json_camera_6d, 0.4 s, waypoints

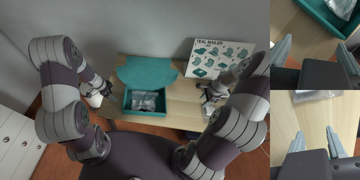R 432 72 753, -1 55 83, -13 83 -55, 46. L -141 23 761, 35 39 85, 39 76 -51, 94. Base. Camera 1534, 0 -55 -83
{"right": {"position": [0.432, 0.072, 0.753], "rotation": [0.991, 0.116, -0.068, -0.134, 0.826, -0.548], "gripper": 0.046}, "left": {"position": [-0.141, 0.023, 0.761], "rotation": [0.848, -0.516, -0.118, 0.395, 0.765, -0.509], "gripper": 0.094}, "base": [0.000, 0.000, 0.000]}

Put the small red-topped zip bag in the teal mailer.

{"right": {"position": [0.536, 0.074, 0.762], "rotation": [0.986, 0.138, -0.097, -0.169, 0.820, -0.547], "gripper": 0.046}, "left": {"position": [-0.140, 0.023, 0.761], "rotation": [0.849, -0.516, -0.117, 0.394, 0.765, -0.510], "gripper": 0.094}, "base": [0.000, 0.000, 0.000]}
